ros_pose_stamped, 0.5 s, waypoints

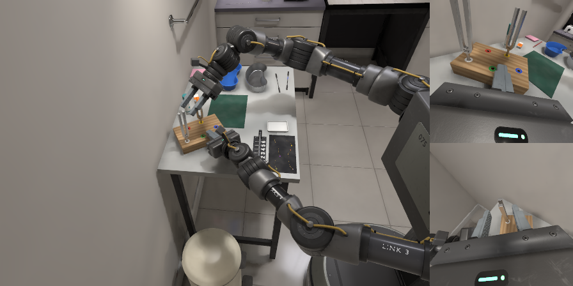R 752 -309 179, 63 52 -57, 63 -77 0, 46. L 690 -308 55, 57 -78 -24, -81 -59 0, 0. Camera 579 449 804, 9 -68 -72, -100 -4 -8
right_pose: {position: {x: 0.7519, y: -0.3089, z: 0.1795}, orientation: {x: -0.835, y: -0.298, z: -0.435, w: 0.158}}
right_gripper: {position: 0.0460}
left_pose: {position: {x: 0.6898, y: -0.3075, z: 0.0553}, orientation: {x: 0.702, y: -0.360, z: 0.548, w: 0.278}}
left_gripper: {position: 0.0000}

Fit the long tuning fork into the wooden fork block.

right_pose: {position: {x: 0.7794, y: -0.2869, z: 0.1541}, orientation: {x: -0.835, y: -0.297, z: -0.435, w: 0.157}}
left_pose: {position: {x: 0.6904, y: -0.3084, z: 0.0455}, orientation: {x: 0.704, y: -0.360, z: 0.544, w: 0.280}}
